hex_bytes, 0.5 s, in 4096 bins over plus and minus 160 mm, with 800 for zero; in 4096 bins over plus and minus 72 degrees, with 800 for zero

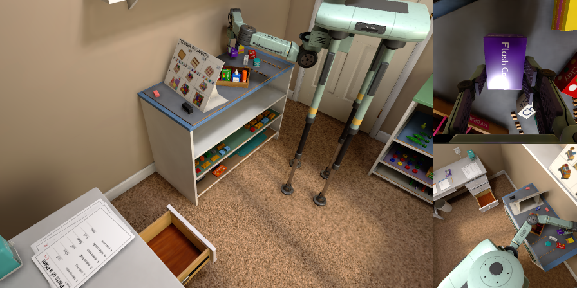R 128 860 1910, -1 100 1, 90 0 44, 51. Base. Camera 1695, 0 69 72, 100 -1 0

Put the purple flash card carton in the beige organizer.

27E5A950A8017F88CEA59800800800
